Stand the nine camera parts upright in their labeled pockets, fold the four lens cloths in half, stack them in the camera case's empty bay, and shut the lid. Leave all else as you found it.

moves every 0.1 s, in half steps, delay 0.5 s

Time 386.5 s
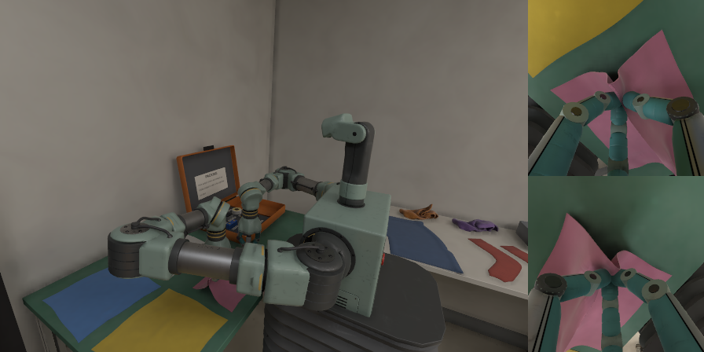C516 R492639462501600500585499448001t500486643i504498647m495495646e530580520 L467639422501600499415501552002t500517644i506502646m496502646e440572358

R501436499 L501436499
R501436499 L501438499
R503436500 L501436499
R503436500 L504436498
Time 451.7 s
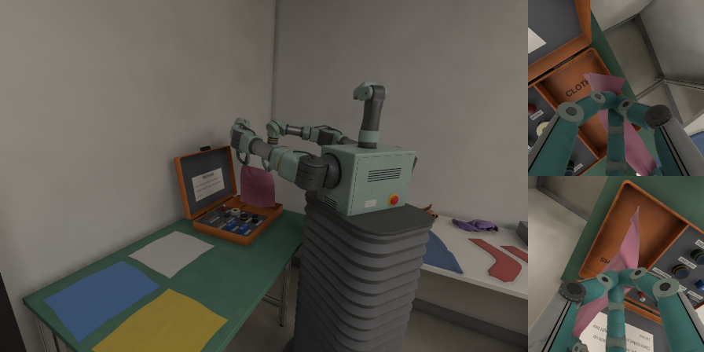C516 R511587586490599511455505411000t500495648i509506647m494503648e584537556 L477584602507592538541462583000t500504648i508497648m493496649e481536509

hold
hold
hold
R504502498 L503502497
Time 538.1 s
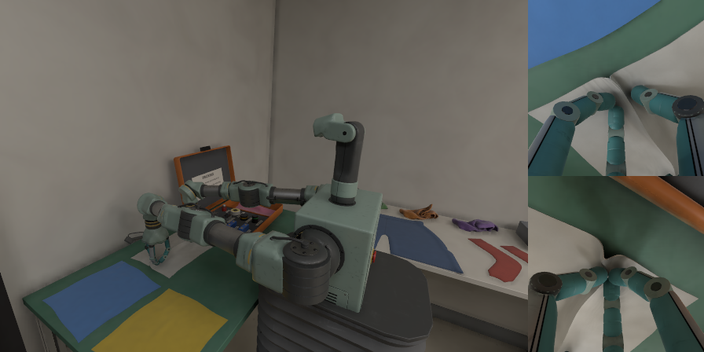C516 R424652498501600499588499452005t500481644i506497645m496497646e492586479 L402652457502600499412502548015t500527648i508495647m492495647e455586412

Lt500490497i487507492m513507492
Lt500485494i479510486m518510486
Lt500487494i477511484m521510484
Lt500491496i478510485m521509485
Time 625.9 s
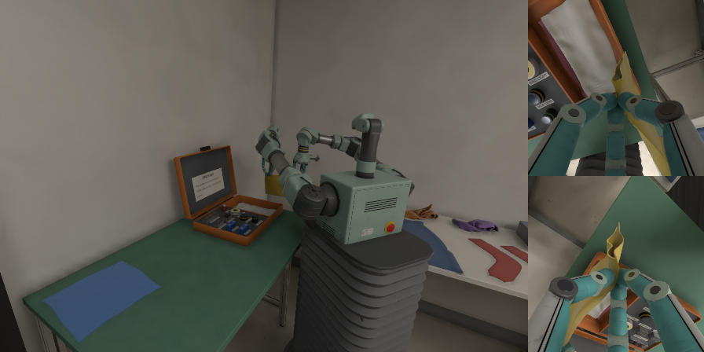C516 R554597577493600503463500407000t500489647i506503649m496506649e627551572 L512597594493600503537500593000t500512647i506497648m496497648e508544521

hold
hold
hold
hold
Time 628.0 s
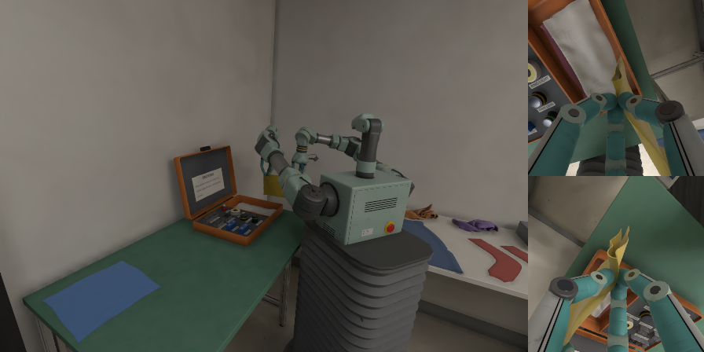C516 R552597577494600503462500407000t500489647i506503649m496506649e625551572 L509597594494600505538498593000t500512647i506497648m496497648e507545521

R434506521 L437508523517504499500
R434506521499506504500 L437510523517504499500
R436508519 L438512522517504499500
R438514519500504503500 L441518519517502499500
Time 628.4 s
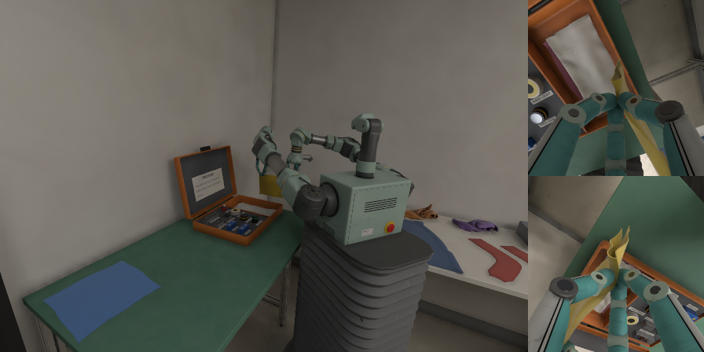C516 R544598580492600502461499408000t500489647i506503649m496506649e618552570 L502599598494599512539491592000t500512647i506497648m496497648e504547520

R443520518500504503500 L445524517517502499500
R455528513 L458532513517502499500
R469534507 L469540507514502500500
R482532502501502501500 L482538502511500500500
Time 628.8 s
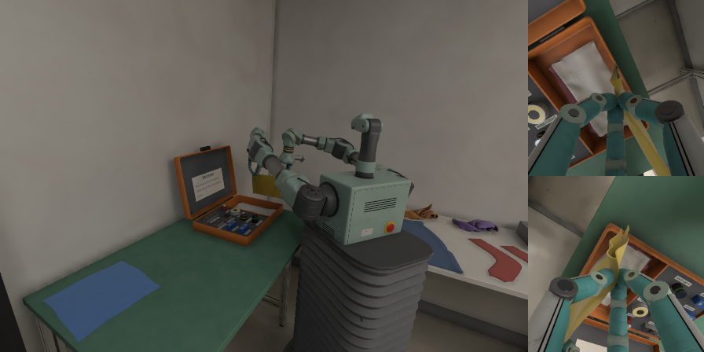C516 R532600584491600501458497409000t500489647i506503649m496506649e607553567 L491600603495598521541483589000t500512647i506497648m496497648e500551520

R490528499 L490534499510500501500
R494520500501502501500 L496522499
R499514499 L500516497
L500508497503500500500
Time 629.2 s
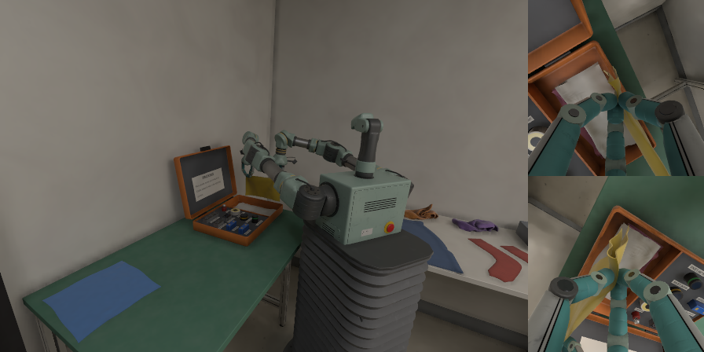C516 R522604587490599501456496410000t500489647i506503649m496506649e594556561 L481605607497595530542474587000t500512647i506497648m496497648e497556520

R503502497
hold
hold
hold
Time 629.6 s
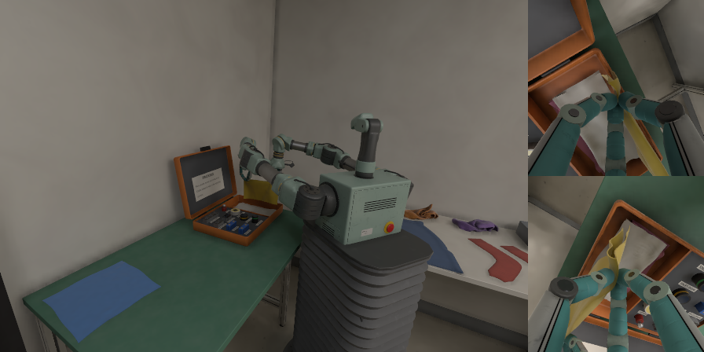C516 R520609588489599502456497410000t500489647i506503649m496506649e591559559 L479611608496594535543470585000t500512647i506497648m496497648e491559516

R506498497
hold
L506496497
L507494496
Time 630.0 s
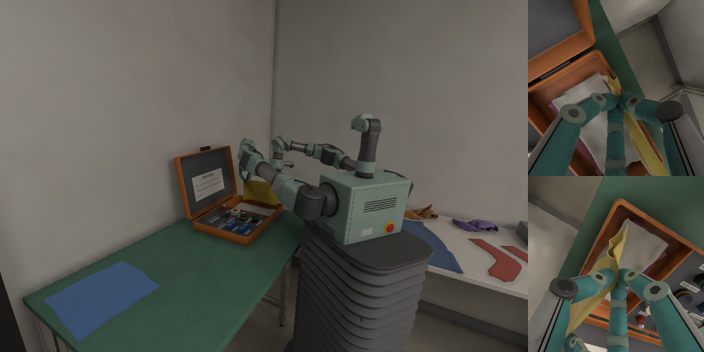C516 R519610588489599502455497411000t500489647i506503649m496506649e590560559 L478612608497593536542469585000t500512647i506497648m496497648e490560516

hold
hold
hold
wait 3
L504500496
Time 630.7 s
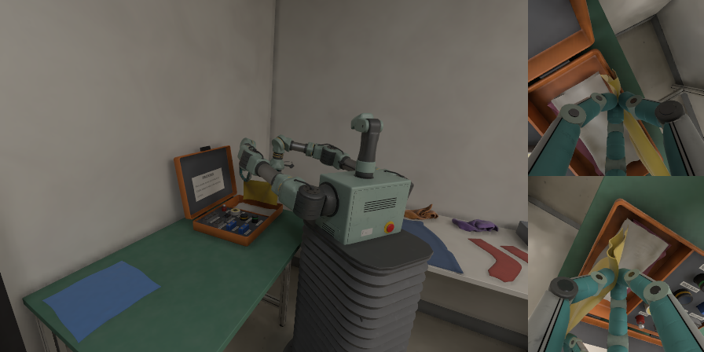C516 R519610588489599502455497411000t500489647i506503649m496506649e591560559 L479612608497593536543469585000t500512647i506497648m496497648e490560516

R504500496 L504500496499500501500
R504502496 L504502496
R504506496 L504504496
R506506497 L504506496499500501500
R504508496 L504508496497500503500
R504510496 L503510494496500502500
R503512494 L503512494496500502500
R504512496 L503514494496500502500
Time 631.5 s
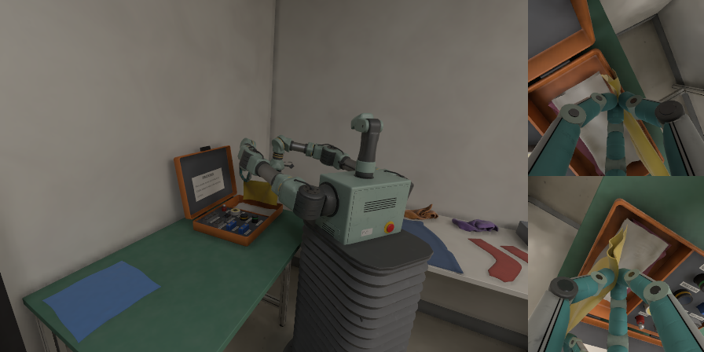C516 R519610588489599502455497411000t500489647i506503649m496506649e591560559 L479612608496593535543470585000t500512647i506497648m496497648e490560516

R503512494 L504514493494500503500
R503512494 L504514493
R501512493 L503512491497500503500
R503512491499500501500 L503512491497500503500
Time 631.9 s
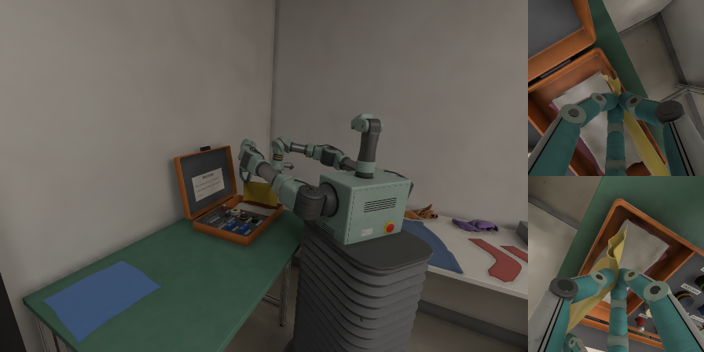C516 R519612588489599502455497411000t500489647i506503649m496506649e591561560 L478614608495594534543471586000t500512647i506497648m496497648e491561517

R501512490 L500512489
R501510490 L500510489
R500510489 L498508487
R498508487499500501500 L500508486
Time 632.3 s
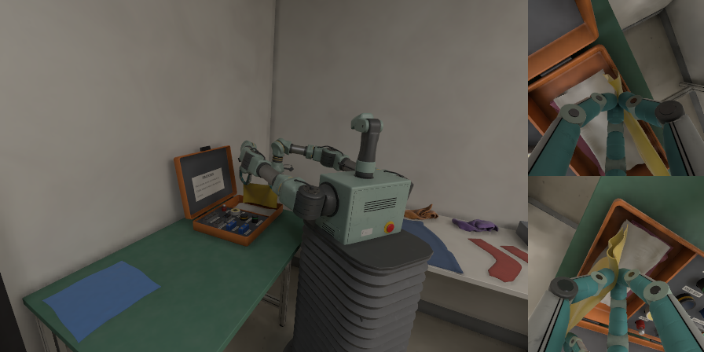C516 R519615587489599502455497411000t500489647i506503649m496506649e591563560 L478617607494595531543474586000t500512647i506497648m496497648e492562518

R500510486 L498508485
R498510487 L500510486
R501510490 L498510487
R501510493 L501510490
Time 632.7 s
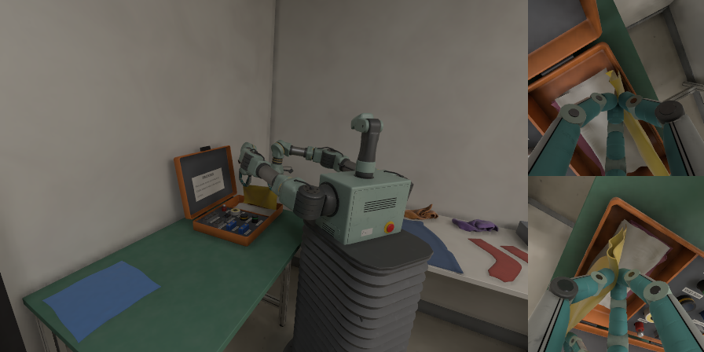C516 R518617586489599501455496411000t500489647i506503649m496506649e591565561 L478619606493595530544476587000t500512647i506497648m496497648e491563518

R503512494 L501510493
R506510500 L506510497
R509508503 L507508504501500499500
R512506508 L510506507
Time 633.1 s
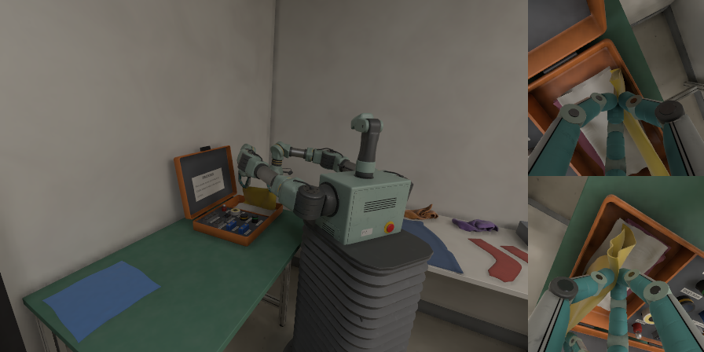C516 R517619584488599500455495411000t500489647i506503649m496506649e591566561 L477621605493595530543476587000t500512647i506497648m496497648e489564516

R510506510 L512506508
R510504510 L510504507
R509504508 L507502507
R510502507 L509500505503500500500
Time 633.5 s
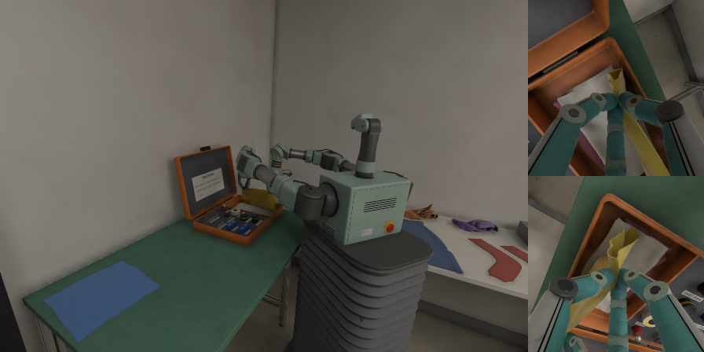C516 R517621584488599500455495411000t500489647i506503649m496506649e591567561 L476624604493595530544476587000t500512647i506497648m496497648e487565515

R509502505 L509500503
L507500501
R506500500
hold
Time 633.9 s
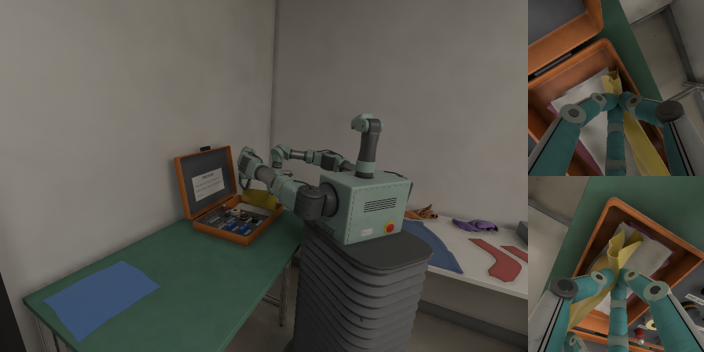C516 R518622586488599500455495411000t500489647i506503649m496506649e592568562 L478625606494595530543475587000t500512647i506497648m496497648e489566517

L506498497
hold
hold
R504496498
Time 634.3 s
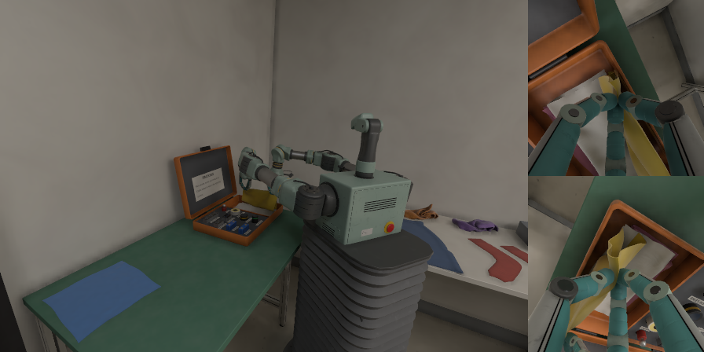C516 R519623587488599500455495411000t500489647i506503650m496506649e592569562 L478626607494595531543474586000t500512647i506497648m496497648e490567517

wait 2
L503496494
R504494498 L503494494
R506492500 L501492493500498500500
R506488500500498500500 L503492491499498501500
R506488500 L501490490
R506486500 L501488490499498501500
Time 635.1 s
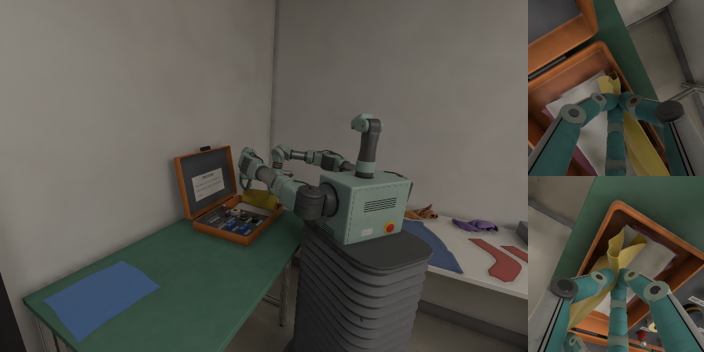C516 R519623587488599500455495411000t500489647i506503650m496506649e592569562 L478626607494595531543474586000t500512647i506497648m496497648e490567518

R507484501499498501500 L501486490
R506480503499496501500 L501486487499496501500
R507478504 L501486487
R506478503500496500500 L501484487499496501500
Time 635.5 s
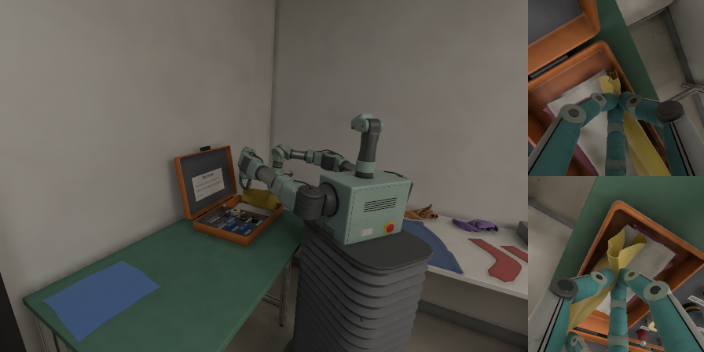C516 R519622588488599500456495410000t500489647i506503649m496506649e592568562 L478625607494595531543474587000t500512647i506497648m496497648e490567517

R506480503 L501486487
R506484503 L502486489499496501500
R507486501500498500500 L501490490
R506488500 L503490491
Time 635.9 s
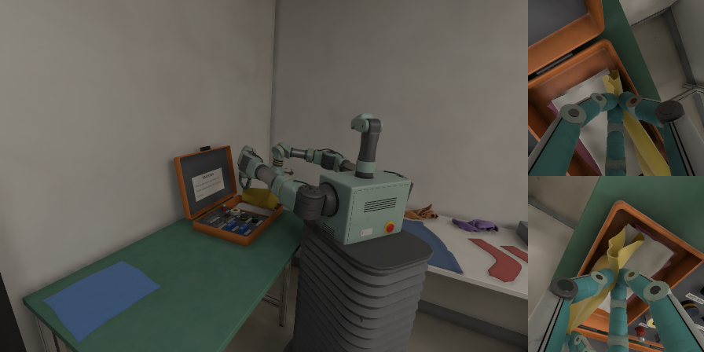C516 R519620588488599499457494410000t500489647i506503649m496506649e592567562 L477623605493595530541475588000t500512647i506497648m496497648e489565517

R506490500
R504492498 L503492494
hold
R506496497
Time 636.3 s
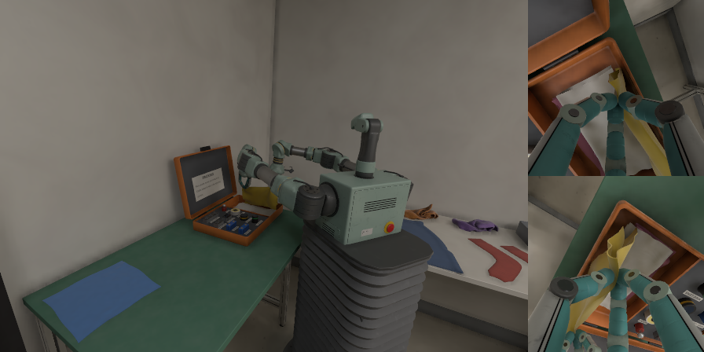C516 R519617589488599499459495409000t500489647i506503649m496506649e591565561 L477622604492595529540476589000t500512647i506497648m496497648e488564516

hold
hold
hold
hold
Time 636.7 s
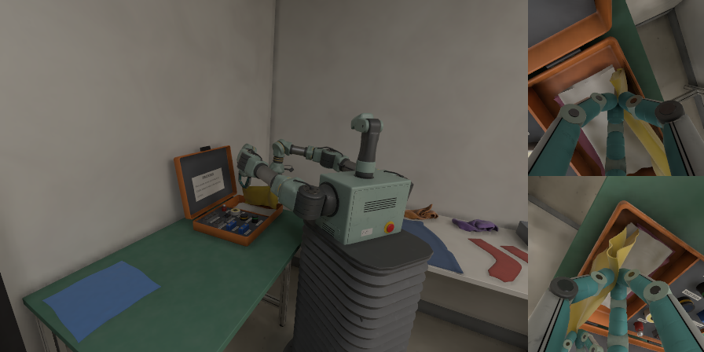C516 R520616590488599499459494409000t500489647i506503649m496506649e591564560 L477621603492595529540476589000t500512647i506497648m496497648e488563515

hold
hold
R507498496
hold
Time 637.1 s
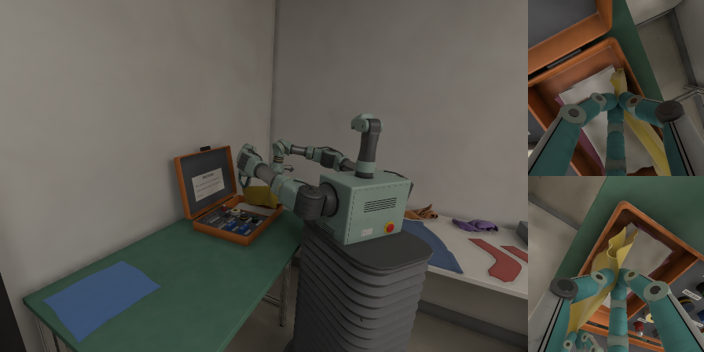C516 R520616590488599499459494409000t500489647i506503649m496506649e591564560 L477621603492595529540476589000t500512647i506497648m496497648e488563515

R508498497
hold
hold
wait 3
L504496496
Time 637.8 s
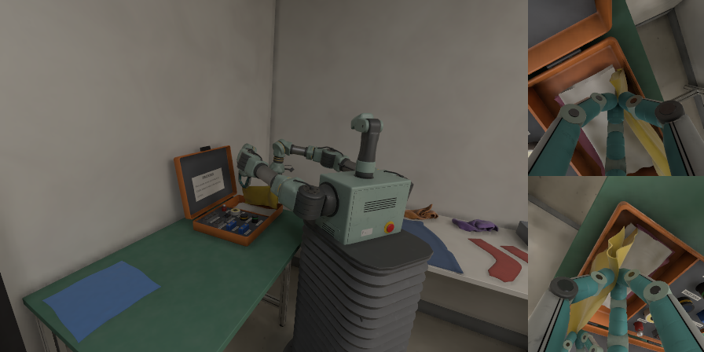C516 R520616590488599499459494409000t500489647i506503649m496506649e591564561 L477621603492595529540476589000t500512647i506497648m496497648e488563515

L503496494501498501500
R504500496500498500500 L501494493
R504502496 L501492490
R504504496 L501492490500498500500
R506506497 L501490490
R506506497 L500490489
R504508498500498500500 L500488489500498500500
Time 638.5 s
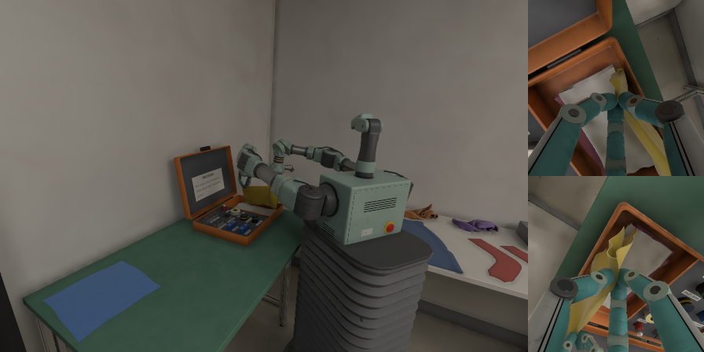C516 R520616590488599499459494409000t500489647i506503649m496506649e592564561 L477621603491595529539476589000t500512647i506497648m496497648e488563515

R504506498 L498488487500496500500
R503506497 L500488489
R504504496 L501490490
R504504496 L503492491
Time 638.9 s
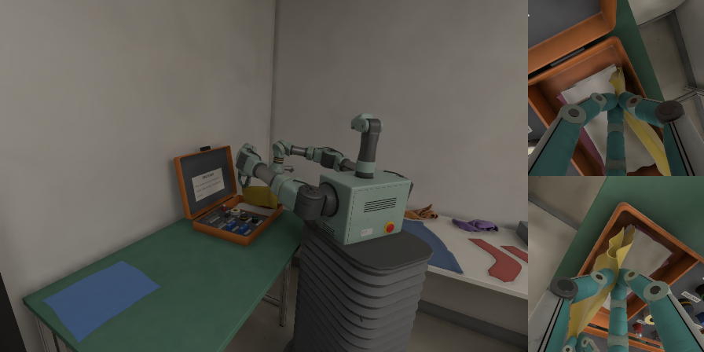C516 R520617590488599499460494408000t500489647i506503649m496506649e592565561 L476620602491595529538476589000t500512647i506497648m496497648e486562514

R506502497 L503494491
L503496494499498501500
L503496494
hold
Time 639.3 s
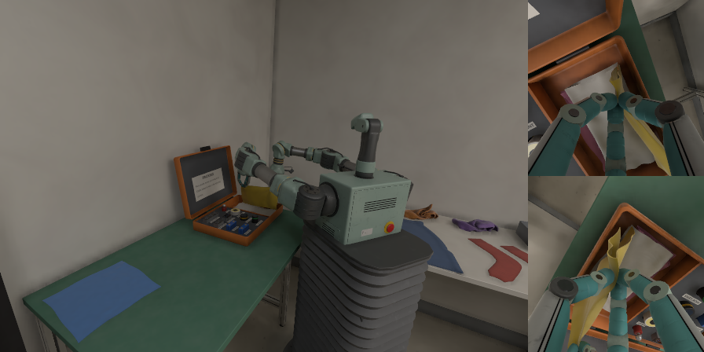C516 R520618590489599499461494408000t500489647i506503649m496506649e591566561 L475618601491595529537476590000t500512647i506497648m496497648e485561512

R506498497
hold
hold
hold
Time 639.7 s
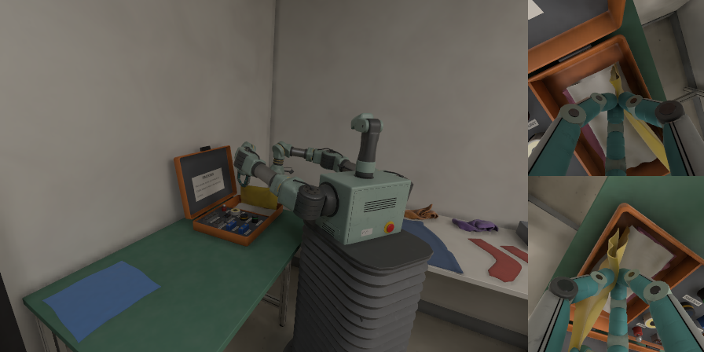C516 R520619590489599499461494408000t500489647i506503649m496506649e591566561 L475618600490595529537476590000t500512647i506497648m496497648e484560512

hold
hold
hold
hold
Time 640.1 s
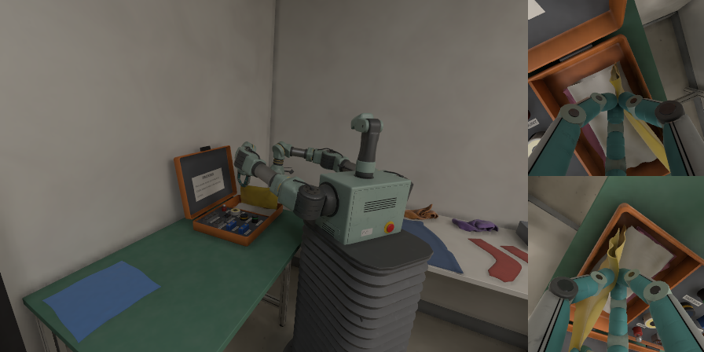C516 R520619590489599499461494408000t500489647i506503649m496506649e591566561 L475618600490595529536477590000t500512647i506497648m496497648e485560512

hold
hold
hold
hold
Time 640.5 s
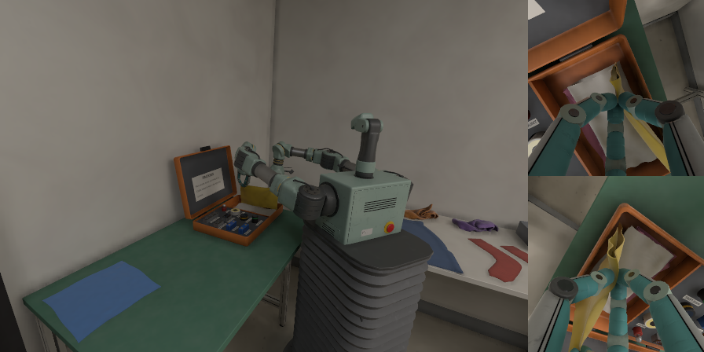C516 R520619590489599499461494408000t500489647i506503649m496506649e591566561 L475618600490595529536477590000t500512647i506497648m496497648e485560512

hold
R504498496
R503498494 L503498497
R503498491
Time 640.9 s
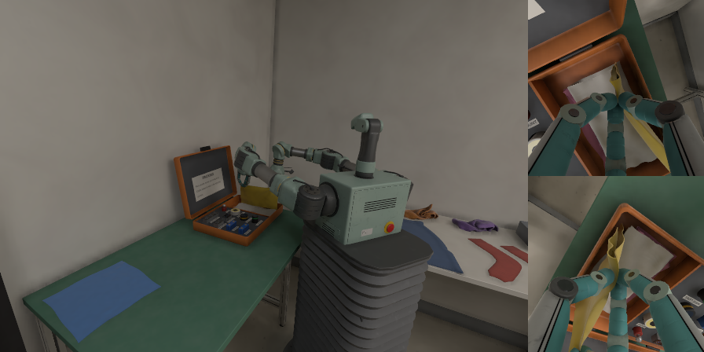C516 R520619590489599499461494408000t500489647i506503649m496506649e591566561 L475618600490595529536477590000t500512647i506497648m496497648e485560512

R501498490 L503500497501502499500
R501498487 L503500497
R501498487500502500500 L501502499
R501498484 L501502499500502500500
R499498483 L501504499
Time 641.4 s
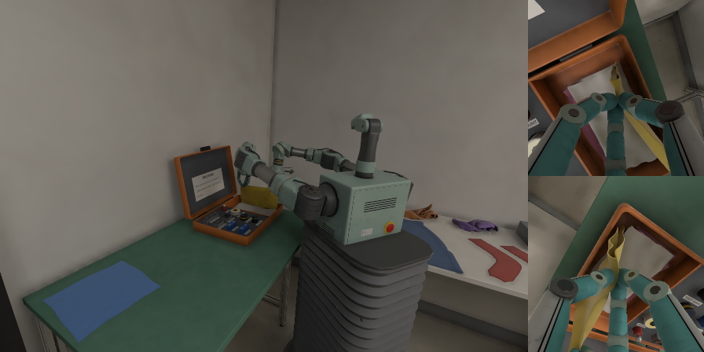C516 R520619590489599499461494408000t500489647i506503649m496506649e591566561 L475618600490595529536477590000t500512647i506497648m496497648e485560512

R499502483501502501500 L503506497
R500504486 L503508497501502501500
R501508487500504500500 L503510497501504501500
R501508490 L503508497
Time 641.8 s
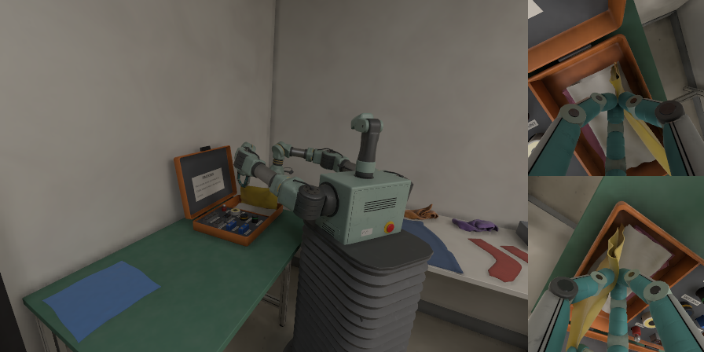C516 R519619588489599499461494408000t500489647i506503649m496506649e591566561 L475618600491595529537476590000t500512647i506497648m496497648e484560512

R503506491 L503508497
R503504494 L503506497
R503502494
R503502494
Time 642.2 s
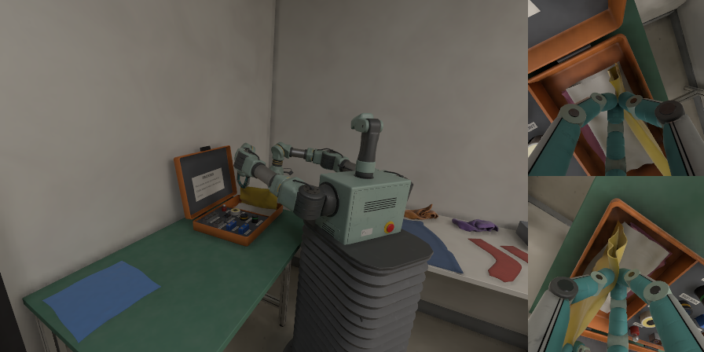C516 R518620586488599499460495409000t500489647i506503649m496506649e592566561 L475620600491595529537476590000t500512647i506497648m496497648e484561512

hold
L503498497
hold
hold
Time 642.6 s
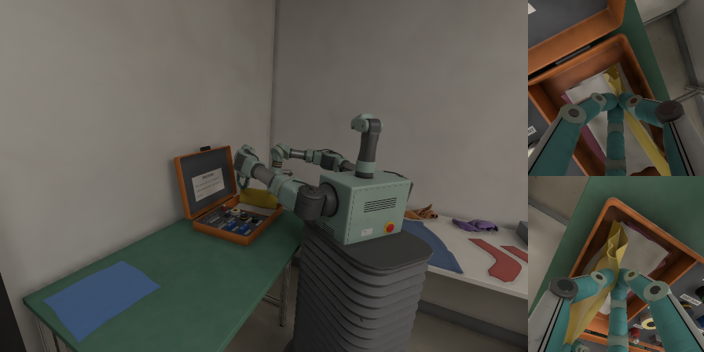C516 R518621585489599499458495409000t500489647i506503649m496506649e592567561 L475622600491595530539476589000t500512647i506497648m496497648e484562511

hold
hold
hold
R506498500
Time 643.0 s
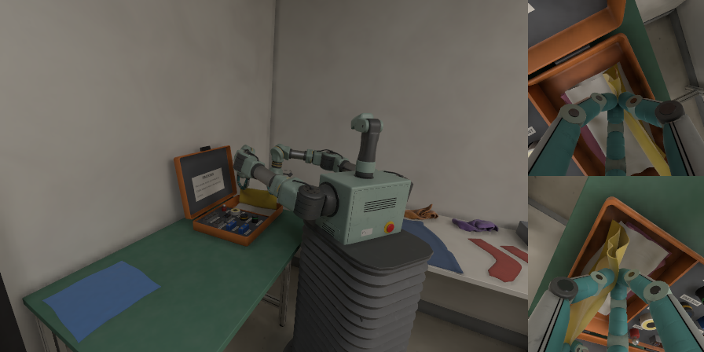C516 R518622585489599499458495409000t500489647i506503649m496506649e591568561 L475622600491595530539476589000t500512647i506497648m496497648e484563511

L504496498
R507496501 L506496500
R507496504
R509496505501498501500 L506498500500498500500
R509496505 L506498500
R510498507500496500500 L507498501500496500500
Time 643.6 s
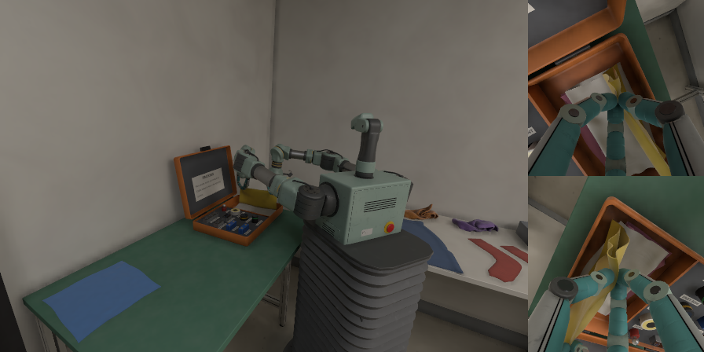C516 R518622585489599499458495409000t500489647i506503649m496506649e591568561 L475622600491595530539476589000t500512647i506497648m496497648e484563512

R510498510499496501500 L507498501500496500500
R509500508 L507502501
R507504504 L506506500500498500500
R506508500 L506510497
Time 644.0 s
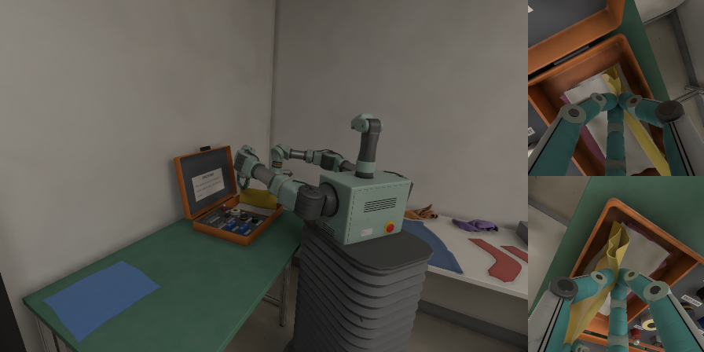C516 R518622585489599499459495409000t500489647i506503649m496506649e592568562 L475622601491595530539476589000t500512647i506497648m496497648e484563512

R504510496 L504510496
R503510494 L503510494
R501508493 L501508493
R501506490 L500508492
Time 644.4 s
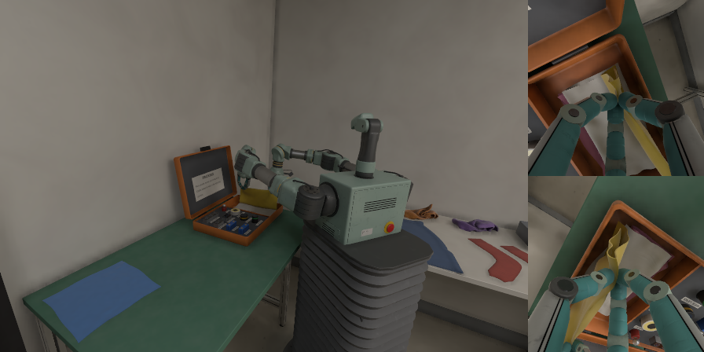C516 R519622587488599499461494408000t500489647i506503649m496506649e592568562 L475623601491595529537476590000t500512647i506497648m496497648e485563513

R500506489 L498506490499500501500
R500506486 L498506490
R498506487500502500500 L498504490499502501500
R498504487 L500504489
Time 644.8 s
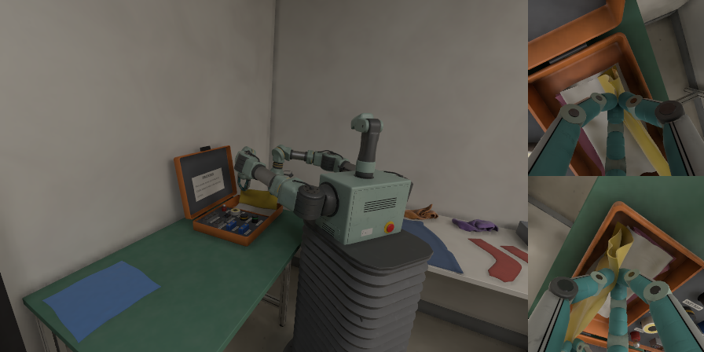C516 R519624587488599499461494408000t500489647i506503649m496506649e593569562 L476625601491595529536476590000t500512647i506497648m496497648e485564513

R500502489 L501504490
R501502490 L500502492
R501502490 L501500493499500501500
hold
